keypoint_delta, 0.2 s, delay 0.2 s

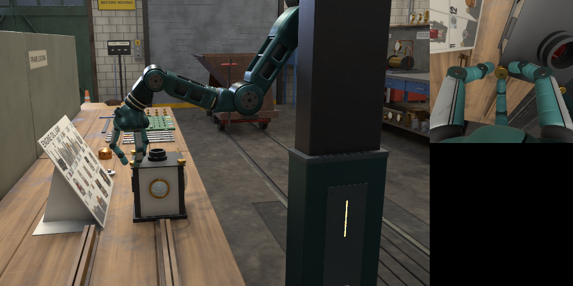R -236 329 1179, 0 100 0, 100 0 1, 29, tips 0 -23 152, 20 11 152, -20 11 152. Base. Camera 517, 0 23 97, 100 1 0

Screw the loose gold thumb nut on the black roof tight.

R500501500507499501494499499t500504501i498498500m504498500 B500500500
